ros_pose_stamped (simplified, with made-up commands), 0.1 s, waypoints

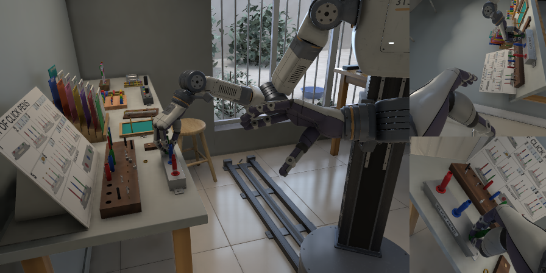R 327 -643 52, 2 -5 -100, 87 -49 5, 1, tips 13 38 123, 23 50 124, 7 57 126, -10 43 56, -22 42 51. L 562 -297 209, 48 -71 -52, 51 71 -49, 96, tips 15 12 123, 21 -106 124, 4 -106 125, -13 -107 122, -28 -104 102. Base. Camera 1085 -207 453, -85 -35 -39, -36 93 -4
right_pose: {position: {x: 0.3270, y: -0.6426, z: 0.0517}, orientation: {x: 0.862, y: 0.506, z: -0.002, w: 0.028}}
right_gripper: {position: 0.0008}
right_thumb: {thumb_x: 0.0135, thumb_y: 0.0376, thumb_z: 0.1231}
right_index: {index_x: 0.0233, index_y: 0.0500, index_z: 0.1241}
right_middle: {middle_x: 0.0070, middle_y: 0.0568, middle_z: 0.1258}
right_ring: {ring_x: -0.0100, ring_y: 0.0434, ring_z: 0.0561}
right_little: {little_x: -0.0220, little_y: 0.0415, little_z: 0.0512}
left_pose: {position: {x: 0.5624, y: -0.2974, z: 0.2088}, orientation: {x: 0.159, y: 0.856, z: -0.349, w: 0.346}}
left_gripper: {position: 0.0960}
left_thumb: {thumb_x: 0.0151, thumb_y: 0.0120, thumb_z: 0.1231}
left_index: {index_x: 0.0211, index_y: -0.1057, index_z: 0.1242}
left_middle: {middle_x: 0.0040, middle_y: -0.1062, middle_z: 0.1253}
left_ring: {ring_x: -0.0125, ring_y: -0.1069, ring_z: 0.1215}
left_little: {little_x: -0.0281, little_y: -0.1044, little_z: 0.1022}
base: {forward: 0.0000, left: 0.0000, turn_left: 0.000}

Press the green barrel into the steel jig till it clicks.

right_pose: {position: {x: 0.3254, y: -0.6435, z: 0.0549}, orientation: {x: 0.862, y: 0.506, z: -0.004, w: 0.023}}
right_gripper: {position: 0.0000}
right_thumb: {thumb_x: 0.0183, thumb_y: 0.0615, thumb_z: 0.1127}
right_index: {index_x: 0.0212, index_y: 0.0425, index_z: 0.1213}
right_middle: {middle_x: 0.0049, middle_y: 0.0390, middle_z: 0.1163}
right_ring: {ring_x: -0.0101, ring_y: 0.0436, ring_z: 0.0558}
right_little: {little_x: -0.0215, little_y: 0.0415, little_z: 0.0518}
left_pose: {position: {x: 0.5630, y: -0.2990, z: 0.2081}, orientation: {x: 0.159, y: 0.858, z: -0.348, w: 0.341}}
base: {forward: 0.0001, left: 0.0001, turn_left: 0.000}
